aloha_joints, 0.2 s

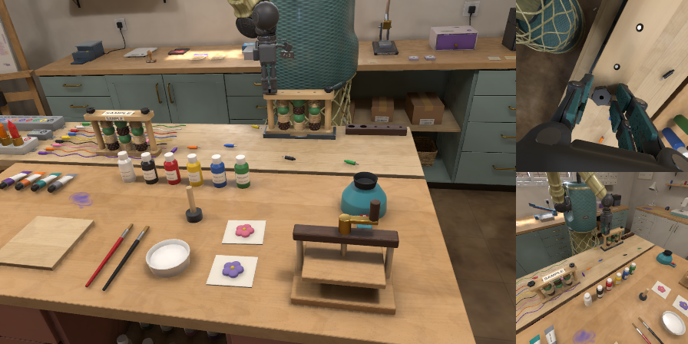R joints 149 3 42 119 -34 -44 126, 547 78 1027, 0 -1 -100, 90 44 0, 38. Torso joints 610. Base. Camera 1735 662 1467, -75 -42 -51, -44 89 -7
[2.593, 0.048, 0.730, 2.075, -0.591, -0.759, 2.207, 0.34, 0.610, 0.000, 0.000, 0.000]

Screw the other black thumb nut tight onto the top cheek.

[2.515, 0.127, 0.810, 2.075, -0.746, -0.829, 1.861, 0.34, 0.610, 0.000, 0.000, 0.000]
